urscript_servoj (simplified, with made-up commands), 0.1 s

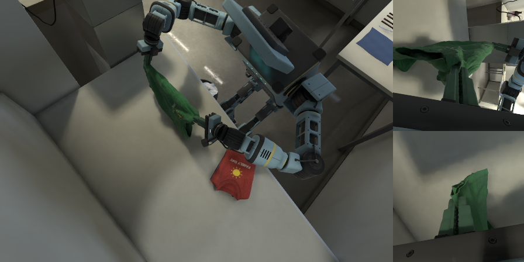R joints 130 53 -74 92 85 -97 -55, 599 -333 252, 30 1 -95, -95 -6 -30, 3. L joints 129 47 -87 102 124 -40 -145, 568 63 270, 22 -86 -46, -27 -51 82, 2. Torso joints 316. Base. Camera 855 373 1117, -28 -29 -92, -83 55 8
right: servoj([2.2744, 0.9187, -1.2950, 1.6007, 1.4777, -1.6974, -0.9675])
right: rq_move(247)
left: servoj([2.2534, 0.8248, -1.5107, 1.7868, 2.1666, -0.6896, -2.5271])
left: rq_move(249)
set_torso([0.316])
set_base([0.000, 0.000, 0.0000])

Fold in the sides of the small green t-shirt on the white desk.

right: servoj([2.2424, 0.8838, -1.3080, 1.5397, 1.4405, -1.6533, -0.9958])
right: rq_move(255)
left: servoj([2.2201, 0.7970, -1.5183, 1.7191, 2.1732, -0.6934, -2.5884])
left: rq_move(253)
set_torso([0.314])
